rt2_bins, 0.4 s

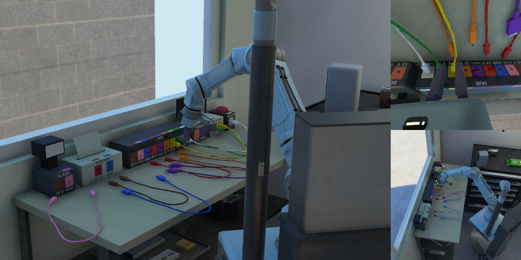R 639 234 67, 15 21 -97, -83 56 0, 20. Base. Camera -1134 526 651, 94 -17 -29, -18 -98 1

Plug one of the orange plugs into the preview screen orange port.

0 141 123 128 128 128 126 227 128 128 128
